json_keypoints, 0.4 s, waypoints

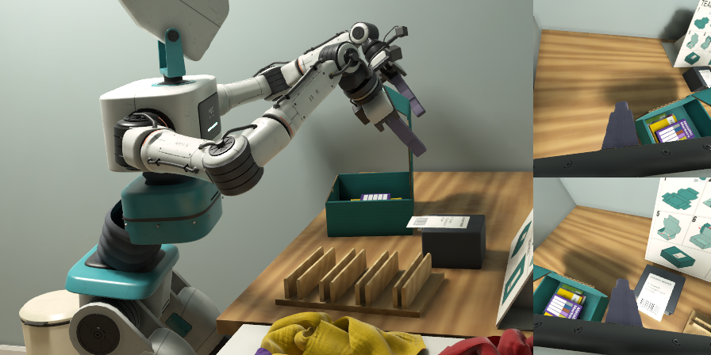R 596 -156 215, 53 39 -75, 20 -92 -33, 0. L 614 309 214, 50 -43 -75, -27 -90 33, 0. Base. Camera 558 -1783 552, -16 96 -23, 99 14 -8
{"right": {"points": [532.2, -202.3, 304.7, 594.3, -146.7, 217.8, 598.4, -165.2, 211.2]}, "left": {"points": [553.4, 360.2, 304.5, 611.3, 300.1, 217.6, 616.6, 318.2, 211.0]}, "base": [0.0, 0.0, 0.000]}

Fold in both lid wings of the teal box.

{"right": {"points": [540.7, -189.9, 304.4, 602.5, -133.4, 217.9, 606.5, -151.8, 211.1]}, "left": {"points": [559.6, 349.5, 304.4, 616.9, 288.8, 217.6, 622.5, 306.8, 211.0]}, "base": [0.2, 0.0, 0.000]}
